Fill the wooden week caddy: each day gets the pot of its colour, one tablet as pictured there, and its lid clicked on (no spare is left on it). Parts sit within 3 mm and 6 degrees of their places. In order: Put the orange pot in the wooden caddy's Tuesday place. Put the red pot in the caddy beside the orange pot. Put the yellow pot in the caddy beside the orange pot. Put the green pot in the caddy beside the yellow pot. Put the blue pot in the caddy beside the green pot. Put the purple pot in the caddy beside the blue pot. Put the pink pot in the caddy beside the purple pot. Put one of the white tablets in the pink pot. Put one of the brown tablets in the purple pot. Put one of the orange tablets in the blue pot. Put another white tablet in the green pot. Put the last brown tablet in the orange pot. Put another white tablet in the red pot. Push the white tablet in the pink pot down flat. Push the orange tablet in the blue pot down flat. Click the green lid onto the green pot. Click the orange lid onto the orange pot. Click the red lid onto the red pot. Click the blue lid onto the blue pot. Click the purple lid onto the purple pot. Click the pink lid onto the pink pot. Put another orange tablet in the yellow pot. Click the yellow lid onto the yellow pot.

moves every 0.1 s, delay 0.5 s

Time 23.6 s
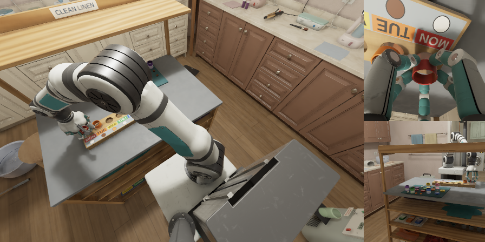C558 R377656331486598512401486495035t500475647i525492646m515521647r485521647l477492647e473546297

R501493500t500492500i508497500m504506500r495506500l492497500
R501486500i507498500r496505500
R501480500i504499500
R501480500i501500500
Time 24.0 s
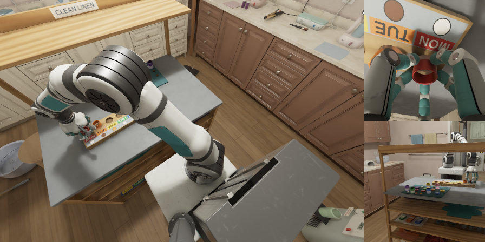C558 R377657330486598512401486495038t500473647i527492646m516522647r484523647l475492647e473546298

R503484501
R508491511501501500500
R514495522501502500500
R520497533500503500500
